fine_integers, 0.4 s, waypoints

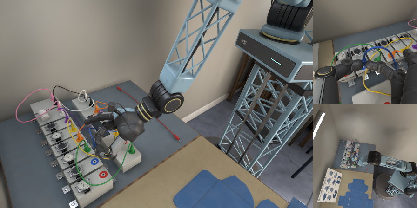R 822 259 127, 79 11 -60, 11 -99 -4, 4, tips 0 -16 159, 30 102 173, 0 11 161, -30 101 173. Base. Camera 756 661 612, -22 -76 -61, -97 21 9
82247,25928,12749,-27333,-1172,-13668,371,0,-1600,15863,3034,10154,17262,0,1100,16090,-3034,10105,17276,0,0,0

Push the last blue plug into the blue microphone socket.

83997,26906,10445,-26802,-1734,-13973,0,0,355,14616,3034,9825,17455,0,-1895,13897,-3034,9835,17421,-2,0,-4
